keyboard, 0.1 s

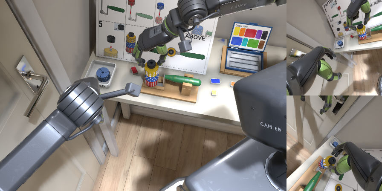R 5 635 517, 0 100 1, -100 0 5, 37, tips 15 21 124, 24 73 125, 7 72 125, -10 40 66, -21 39 59. L -140 592 334, 0 100 0, 29 0 -96, 60, tips 15 -9 125, 24 -84 125, 6 -84 126, -10 -40 66, -21 -39 60. Base. Camera 1567, -3 85 53, 100 3 0

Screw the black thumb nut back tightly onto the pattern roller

R> x9 thumb 0 8 0 index 0 -7 0 middle 0 -8 0 L> x1
